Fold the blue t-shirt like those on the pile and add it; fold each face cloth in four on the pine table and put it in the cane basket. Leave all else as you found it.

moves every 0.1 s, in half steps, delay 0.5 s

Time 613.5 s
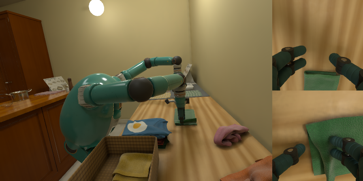C511 R552590445503599510529490595040t500471645i512528646m488528647e500526385 L576565531500600500597500477037t500528645i512474646m488474646e525505586

R500506500
R500506500
R500506500
R500506500
hold
R499502502
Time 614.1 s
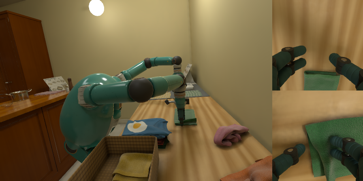C511 R552590445503599510529490595040t500471645i512528646m488528647e500527385 L576565531500600500597500477037t500528645i512474646m488474646e525505586

hold
hold
R500502500t500504500i500496500m500496500
Rt500505500m500495500
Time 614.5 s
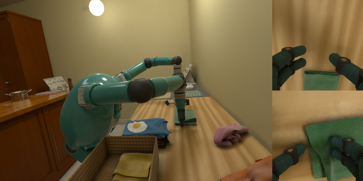C511 R552591445503599510529490595040t500471645i512528646m488528646e500527385 L575565531500600500597500477037t500528645i512474646m488474646e525505586

Rt500505500i500496500
Rt500505500i500496500m500495500
Rt500505500i500496500m500495500
R500504500t500505500i500496500m500495500
Rt500505500i500496500m500495500
R501506498t500505500i500496500m500495500
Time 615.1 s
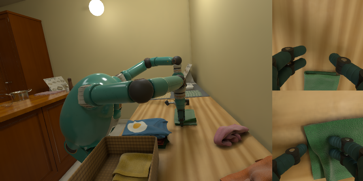C511 R552592445503599510529490595033t500475645i512525646m488525647e500527385 L575565531500600500597500477037t500528645i512474646m488474646e525505586

Rt500505500i500496500m500495500
Rt500505500i500495500m500494500
Rt500505500m500494500
Rt500505500i500495500m500494500
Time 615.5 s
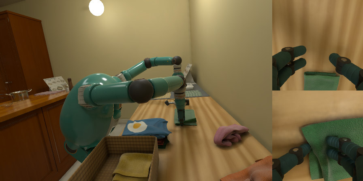C511 R552592446503599510529489595024t500481645i512522646m488522647e500528385 L575565531500600500597500477037t500528645i512474646m488474646e525505586

Rt500505500i500495500m500493499
R499506497t500505500i500495500m500493499
Rt500505500i500495500m500493499
Rt500506500i500494500
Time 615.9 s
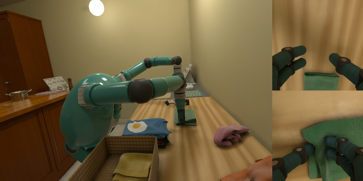C511 R552592446503599511528489595015t500486646i512518647m488518647e500528385 L575565531500600500597500477037t500528645i512474646m488474646e525505586

Rt500506499m500499499
Rt500507499i500498499
Rt500508496i500493497m500493498
R499506497t500512493i500488495m500488496
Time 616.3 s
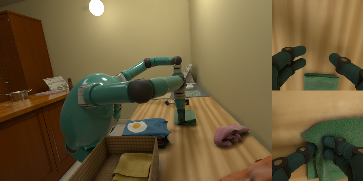C511 R552591446503599511529489595007t500491646i512516647m488514647e500528385 L575565531500600500597500477037t500528645i512474646m488474646e525505586

Rt500516490i500483493m500484494
Ri500484494
Rt500515492
hold
R500506500
hold
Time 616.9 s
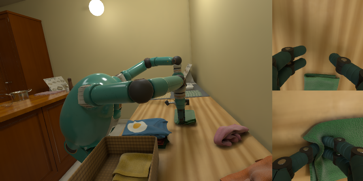C511 R552591446503599510529489595001t500496645i512514646m488513647e500528385 L575565531500600500597500477037t500528645i512474646m488474646e525505586

R499506497
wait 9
R501488503
R500474504499498502500
R502466510
R504460515497498501500
R505458522496500500500
R506458527495500502500
R508460530495500502500
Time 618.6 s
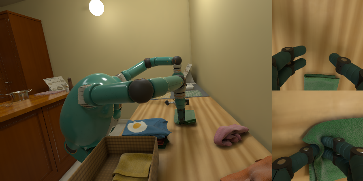C511 R552590446503599510529489595000t500496645i512513646m488513647e501526385 L576565531500600500597500477037t500528645i512474646m488474646e525505586

R510462535495500502500
R511468538495500502500
R512474541493500501500e518480548
R512480541e519480550
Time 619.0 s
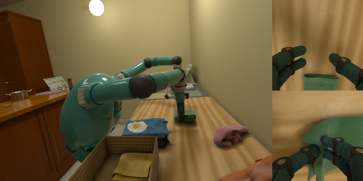C511 R553581449502600508528492596000t500496645i512513646m488513647e503522390 L575565531500600500597500477037t500528645i512474646m488474646e525505586

R511482540496500500500
R510486537496500500500
R511492534497500501500
R508494521497500501500
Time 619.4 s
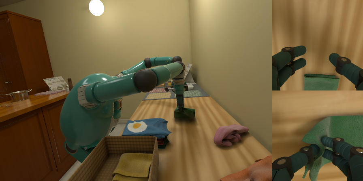C511 R555574457500600504528496596000t500496645i512513646m488513647e508518400 L576565531500600500597500477037t500528645i512474646m488474646e525505586

R501498507
hold
hold
hold
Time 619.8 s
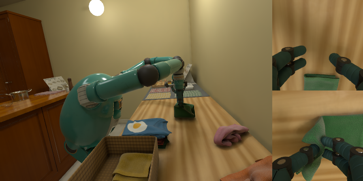C511 R558570466500600500528500596000t500496645i512513646m488513646e511516410 L575565531500600500597500477037t500528645i512474646m488474646e525505586

hold
hold
hold
hold
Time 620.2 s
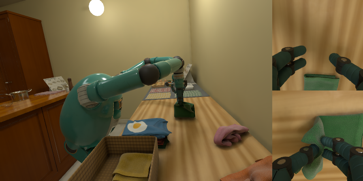C511 R558570467499600499528501596000t500496645i512513646m488513646e511516411 L575565531500600500597500477037t500528645i512474646m488474646e525505586

hold
R503500512
R508502526
R511504534497500501500
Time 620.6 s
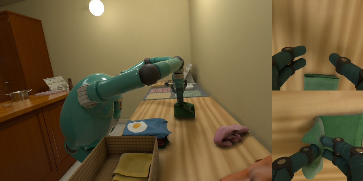C511 R558570467500600499528501596000t500496645i512513646m488513646e511516411 L576565531500600500597500477037t500528645i512474646m488474646e525505586

R510506535
R510508537497500501500
R510514537496502498500
R511524538
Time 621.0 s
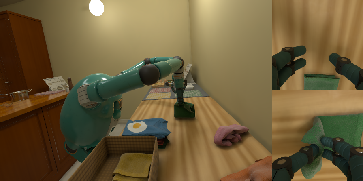C511 R559570470499600499528501596000t500496645i512513646m488513646e512516414 L575565531500600500597500477037t500528645i512474646m488474646e525505586

R510530537498500499500
R508534530e505514537
R508536526e504512530
R506536520500500500500
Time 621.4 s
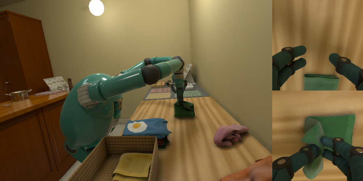C511 R562572478499600497528503596000t500496645i512513646m488513646e514517423 L576565531500600500597500477037t500528645i512474646m488474646e525505586

R503536517
R503532512
R502528510
R500516504
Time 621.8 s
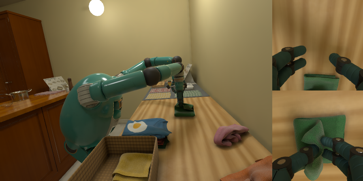C511 R564579485499600496528504596000t500496645i512513646m488513646e515521432 L576565531500600500597500477037t500528645i512474646m488474646e525505586

hold
R500500500
hold
hold
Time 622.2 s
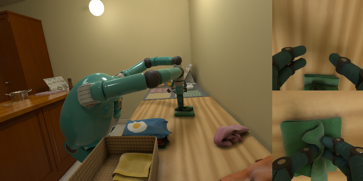C511 R564587488499600496528504596000t500496645i512513646m488513646e515525435 L575565531500600500597500477037t500528645i512474646m488474646e525505586

R501502503t500513493i500488496m500487496
Rt500501497i500497498m500496498
R502500505t500484500i500509500m500509500
R503500508t500476501i500515500m500515500
R502500510t500476501i500516501m500517501
R502500510t500482500i500510500m500510500
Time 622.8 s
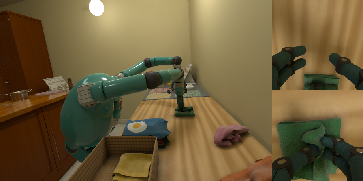C511 R564587488499600496528504596000t500495645i512513647m488513647e515525435 L575565531500600500597500477037t500528645i512474646m488474646e525505586

R504500511t500494500i500504500m500504500
R503500512t500501500
R503500512t500501500i500499500m500499500
R503500512t500507499i500494499m500494499
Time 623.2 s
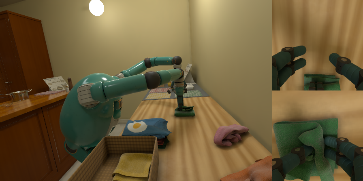C511 R565587490499600496528504596032t500475646i512524647m488524647e515526437 L576565531500600500597500477037t500528645i512474646m488474646e525505586

R502500514t500512497i500489498m500489498
R504500515
R504500515t500506499i500494499
R504500515m500497500
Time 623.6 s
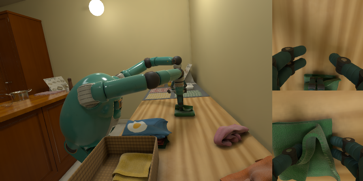C511 R565587492499600496528504596041t500470645i512528646m488528647e515526440 L576565531500600500597500477037t500528645i512474646m488474646e525505586

R502500510t500490503i500510502m500510502
hold
Rm500509501
Rt500497500
